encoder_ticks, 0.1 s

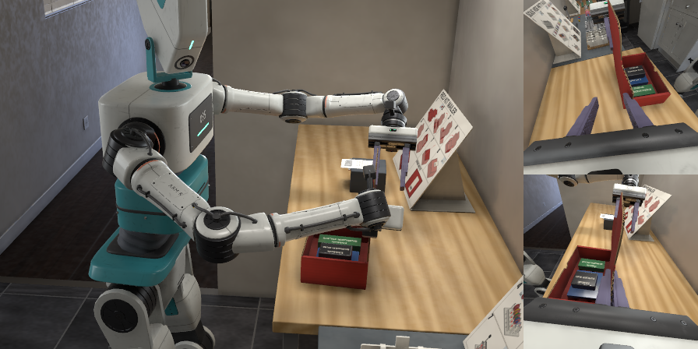R joints 70 38 -63 68 122 -73 111, 572 -88 155, 0 84 -54, 100 -1 -1, 3. L joints 75 31 -56 48 111 -89 104, 610 148 159, -1 -76 -65, -100 2 -1, 59. Torso joints 399. Base. Camera 571 -1453 830, -17 91 -38, 98 19 1
2847,2477,1330,2823,3441,1219,3315,3,2901,2396,1416,2600,3308,1038,3230,59,399,0,0,2048

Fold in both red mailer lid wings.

2845,2484,1330,2833,3438,1230,3326,0,2857,2449,1422,2753,3318,1078,3308,59,399,0,0,2048
